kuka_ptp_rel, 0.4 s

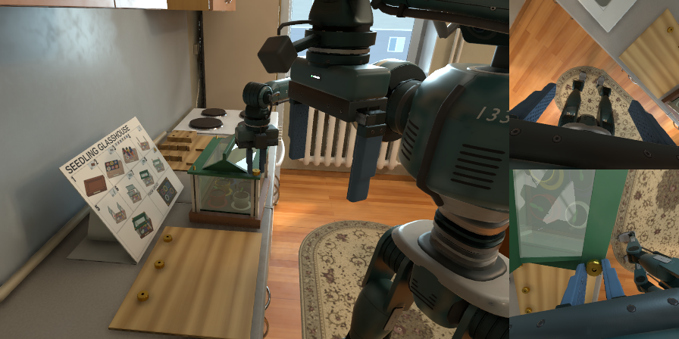R joints 102 106 -103 129 -94 91 123, 270 -431 194, 0 0 -100, -99 15 0, 24. L joints 126 21 -96 90 -57 97 -111, 413 53 430, 0 0 -100, 0 -100 0, 110. Torso joints 493. Base. Camera 645 347 596, -39 -82 -42, -91 42 2

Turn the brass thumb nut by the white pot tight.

R: PTP_REL {A1 1.23, A2 0.11, A3 -1.24, A4 -0.06, A5 -0.19, A6 0.18, A7 38.89}
R: GRIP(0.4)
L: PTP_REL {A1 -0.07, A2 0.02, A3 -0.04, A4 0.12, A5 -0.07, A6 -0.11, A7 0.06}
SET_torso({t1 1.0})
